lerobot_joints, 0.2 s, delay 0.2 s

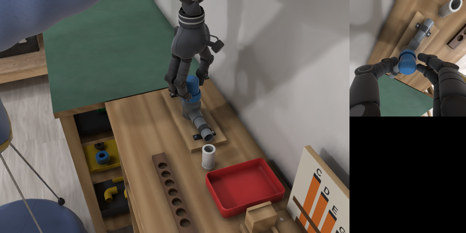R joints -42 132 42 127 -65 18 -35, 605 -317 896, 0 1 -100, -96 -26 0, 46, tips 0 -35 176, 15 34 178, -15 33 178. Torso joints 533. Camera 152 -950 1466, 40 64 -66, 83 -56 -3
{"j1.pos": -42.1, "j2.pos": 132.1, "j3.pos": 41.9, "j4.pos": 127.2, "j5.pos": -64.5, "j6.pos": 18.3, "j7.pos": -35.0, "grip.pos": 30, "thumb_x.pos": 0.0, "thumb_y.pos": -35.0, "thumb_z.pos": 176.3, "index_x.pos": 15.2, "index_y.pos": 33.6, "index_z.pos": 178.2, "middle_x.pos": -15.2, "middle_y.pos": 33.4, "middle_z.pos": 178.2, "t1.pos": 533.3}

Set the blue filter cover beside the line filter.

{"j1.pos": -43.4, "j2.pos": 131.2, "j3.pos": 43.9, "j4.pos": 127.2, "j5.pos": -66.2, "j6.pos": 17.8, "j7.pos": 9.1, "grip.pos": 30, "thumb_x.pos": 0.0, "thumb_y.pos": -34.8, "thumb_z.pos": 176.3, "index_x.pos": 15.2, "index_y.pos": 33.9, "index_z.pos": 178.1, "middle_x.pos": -15.2, "middle_y.pos": 33.9, "middle_z.pos": 178.1, "t1.pos": 532.9}
